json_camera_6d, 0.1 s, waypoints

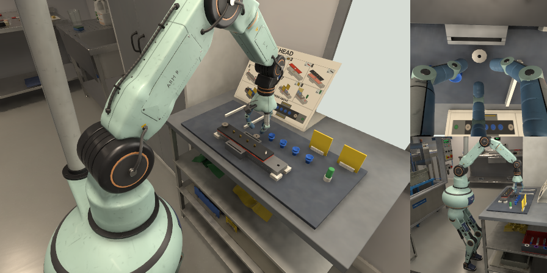R 216 -39 898, 2 78 62, -17 -61 77, 37, tips 0 -26 147, 23 13 147, -23 13 146. Base. Camera 597, -2 -79 -62
{"arm": {"position": [0.216, -0.039, 0.898], "rotation": [-0.985, 0.121, -0.125, -0.173, -0.610, 0.773], "gripper": 0.037, "thumb": [0.000, -0.026, 0.147], "index": [0.023, 0.013, 0.147], "middle": [-0.023, 0.013, 0.146]}, "base": [0.000, 0.000, 0.000]}

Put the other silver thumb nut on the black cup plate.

{"arm": {"position": [0.213, -0.025, 0.908], "rotation": [-0.986, 0.119, -0.119, -0.167, -0.613, 0.772], "gripper": 0.037, "thumb": [0.000, -0.026, 0.147], "index": [0.024, 0.014, 0.147], "middle": [-0.023, 0.014, 0.147]}, "base": [-0.001, 0.000, 0.000]}
